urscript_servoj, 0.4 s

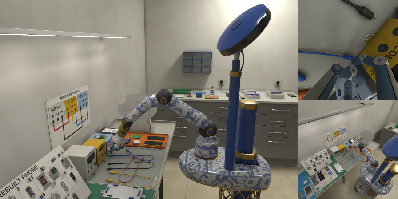R joints -16 46 -22 91 41 23 -35, 686 15 28, 44 2 -90, 89 7 44, 26, tips 0 28 103, 15 9 133, -16 9 133. Torso joints 536. Base. Camera 115 1413 771, 21 -95 -24, -98 -21 -2
servoj([-0.2815, 0.7987, -0.3837, 1.5867, 0.7165, 0.4092, -0.6158])
rq_move(208)
set_thumb([0.000, 0.028, 0.103])
set_index([0.015, 0.009, 0.133])
set_middle([-0.016, 0.009, 0.133])
set_torso([0.536])
set_base([0.000, 0.000, 0.0000])

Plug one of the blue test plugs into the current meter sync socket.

servoj([-0.2568, 0.7963, -0.3488, 1.6149, 0.7276, 0.3759, -0.6550])
set_thumb([0.000, 0.028, 0.101])
